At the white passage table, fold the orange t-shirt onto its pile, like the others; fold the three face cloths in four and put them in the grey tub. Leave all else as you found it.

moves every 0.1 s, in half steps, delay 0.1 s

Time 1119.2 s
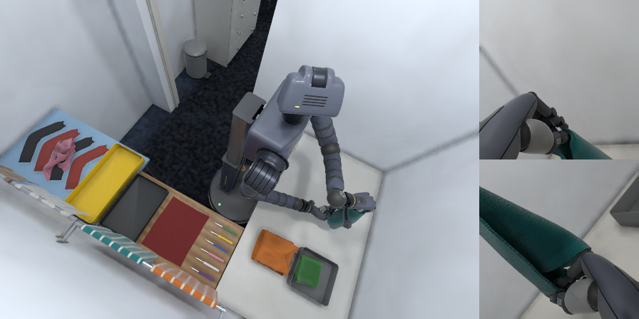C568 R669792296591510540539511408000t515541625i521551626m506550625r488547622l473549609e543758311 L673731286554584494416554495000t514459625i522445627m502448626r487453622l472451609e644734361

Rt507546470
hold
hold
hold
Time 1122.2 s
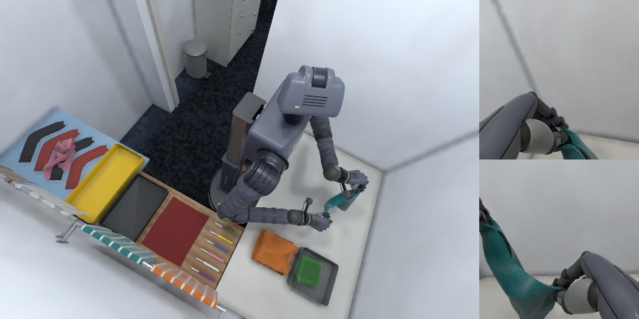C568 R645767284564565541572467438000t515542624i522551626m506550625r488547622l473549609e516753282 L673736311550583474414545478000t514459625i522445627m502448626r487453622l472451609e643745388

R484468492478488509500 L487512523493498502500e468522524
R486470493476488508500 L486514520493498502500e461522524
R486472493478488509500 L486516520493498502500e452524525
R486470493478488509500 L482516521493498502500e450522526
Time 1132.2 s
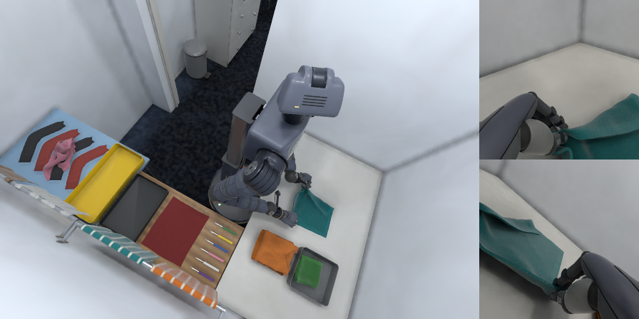C568 R617819284535593489589463473000t515542624i522551626m506550625r488547622l473549609e506751303 L645816334536585462427500432000t513459624i521444626m502444625r487447622l471444611e595758411

L502502507t502527501i500479499m502481500r501482499l502486499
L504502508t500516500i500488499m502489500l502492499
L504502506t500504500i500497500m501495500
L504502506
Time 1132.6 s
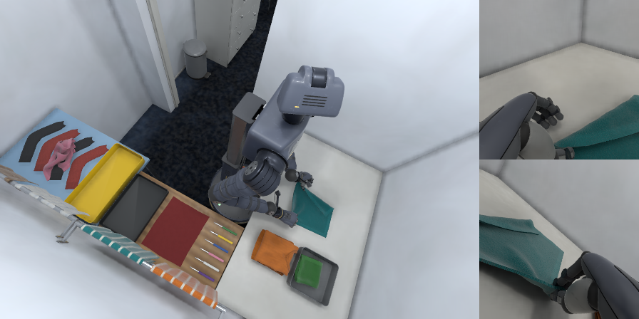C568 R617819284535593489589463473000t515542624i522551626m506550625r488547622l473549609e506751303 L646817335536585461427500432045t515484624i521423625m504424625r488423622l472423610e595758413

L502502505l500499499
Lt500499500i500501500
hold
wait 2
L500494500502502501500
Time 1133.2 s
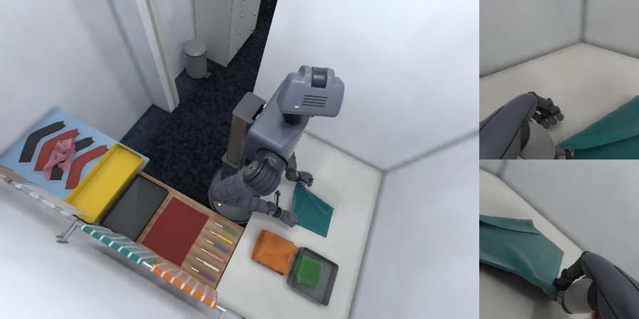C568 R617819284535593489589463473000t515542624i522551626m506550625r488547622l473549609e506751303 L646817336536585461427500432043t515483624i521424625m504424625r488423622l472422609e595757414

L501486503503506503500
L502476505505512504500
L504468506507516505500
L502466505512520509500
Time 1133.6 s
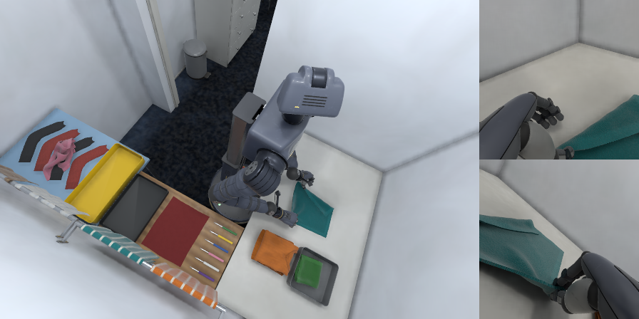C568 R617819284535593489589463473000t515542624i522551626m506550625r488547622l473549609e506751303 L646814337533586462424500435043t515483624i521424625m504424625r488423622l472422609e596757416

L500466504514526509500
L499474502514528507500
L499486502515528506500e534492519
L499494502515530501500
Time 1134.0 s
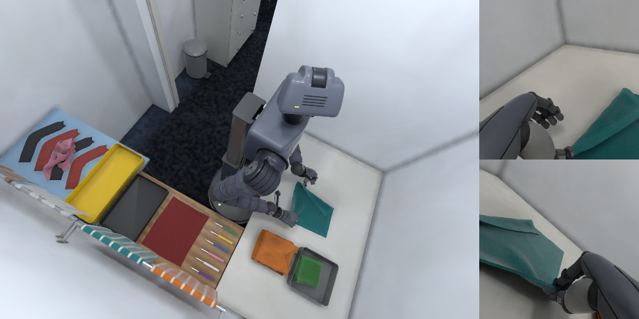C568 R617819284535593489589463473000t515542624i522551626m506550625r488547622l473549609e506751303 L646807338520592466413501450043t515483624i521424625m504424625r488423622l472422609e601756421

L497498501511530498500
L496500499512530496500
L494500498512532496500
L494500498511532498500
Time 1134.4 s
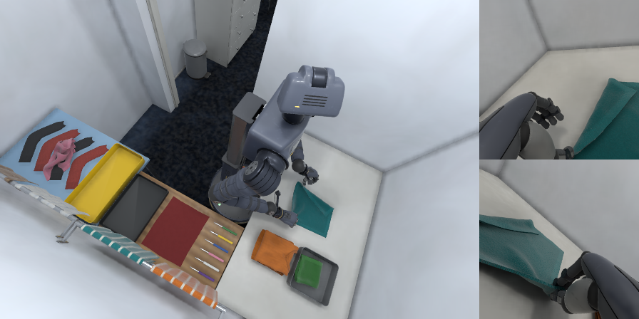C568 R617819284535593489589463473000t515542624i522551626m506550625r488547622l473549609e506751303 L645807338514595472404505472043t515482624i521424625m504424625r488423622l472422609e607754425

L494502500511530498500
L496502500510530495500e531490514
L494502498510530495500
L492502497512530496500
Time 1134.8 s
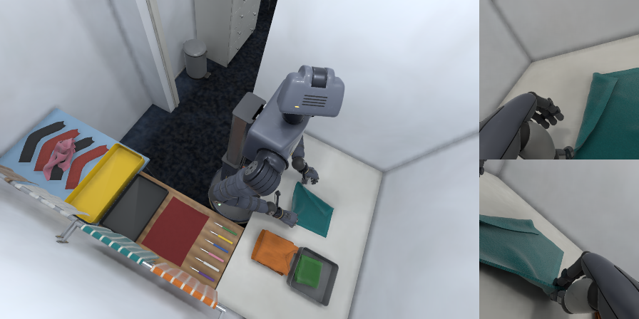C568 R617819284535593489589463473000t515542624i522551626m506550625r488547622l473549609e506751303 L644807338510597477401510496043t515483624i521424625m504424625r488423622l472422609e613752429

L491504497512532496500
L490504498512532496500
L490504498511530498500
L490506498511530498500
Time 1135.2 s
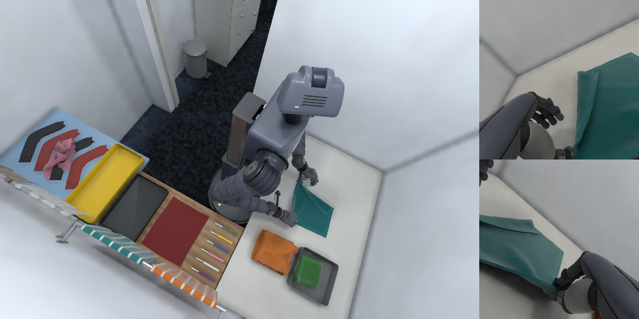C568 R617819284535593489589463473000t515542624i522551626m506550625r488547622l473549609e506751303 L642808338509598484403512521043t515482624i521424625m504424625r488423622l472422609e618750431

L491508497512530496500
L491508497510528495500e527490502
L492506497510524497500
L494504498507518498500
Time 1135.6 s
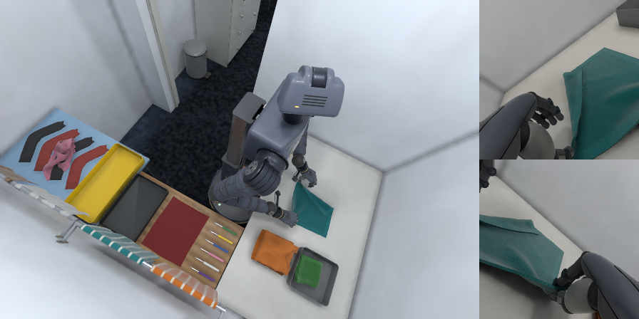C568 R617819284535593489589463473000t515542624i522551626m506550625r488547622l473549609e506751303 L639809337509599491411512543043t515483624i521424625m504424625r488423622l472422609e623748432

L496504500504512500500
L498502499
L498502499500502500500
hold
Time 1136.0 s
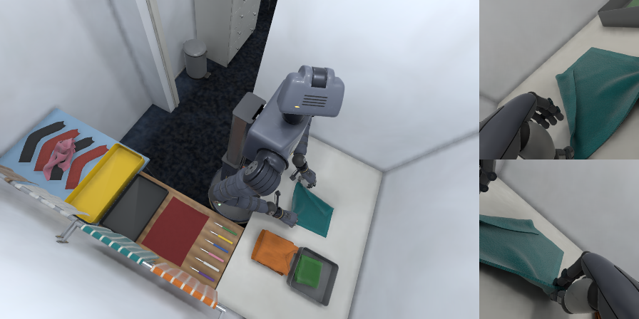C568 R617819284535593489589463473000t515542624i522551626m506550625r488547622l473549609e506751303 L639810337509599494415511552043t515482624i521424625m504424625r488423622l472422609e626747432

hold
hold
L500498500e477506504
Le450512507
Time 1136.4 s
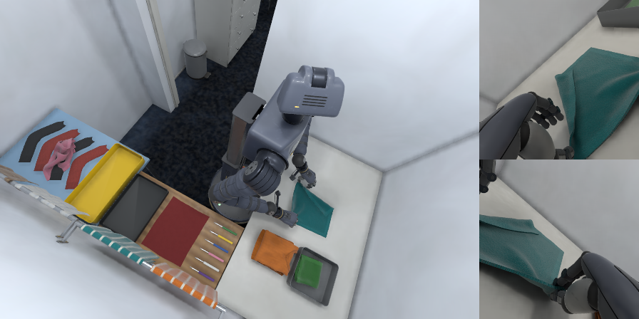C568 R617819284535593489589463473000t515542624i522551626m506550625r488547622l473549609e506751303 L639810337509599494416511553043t515482624i521424625m504424625r488423622l472422609e626747432

Le438514507
Le437514504
Le435514502
Le441510497
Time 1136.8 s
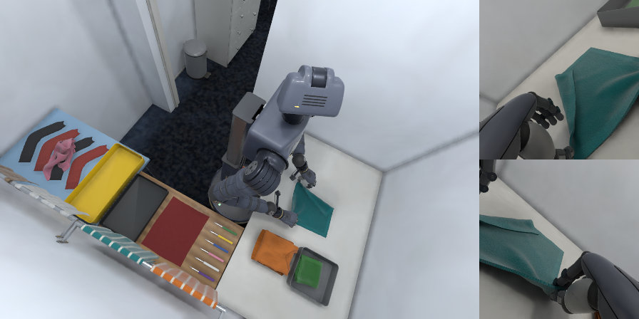C568 R617819284535593489589463473000t515542624i522551626m506550625r488547622l473549609e506751303 L638810337509599494416510553043t515482624i521424625m504424625r488423622l472422609e613750433

hold
hold
hold
L500504500500504500500
